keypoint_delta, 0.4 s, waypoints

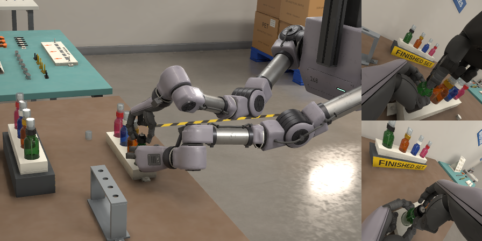R -85 664 1629, 1 100 -1, -85 1 53, 37, tips 15 21 124, 23 73 125, 5 73 125, -11 40 66, -27 38 59. L -82 708 1624, -25 34 90, 96 0 27, 31, tips 15 -23 124, 22 -69 125, 5 -69 125, -12 -43 56, -28 -40 51. Base. Camera 787, 2 35 94, 100 -5 0

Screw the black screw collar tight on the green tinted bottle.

R501501499506500549493499455t500500500i500500500m500500500r500500500l500500500 L500500500486500496514500504t508450473i498528489m500527488r500500500l500500500 B500500500
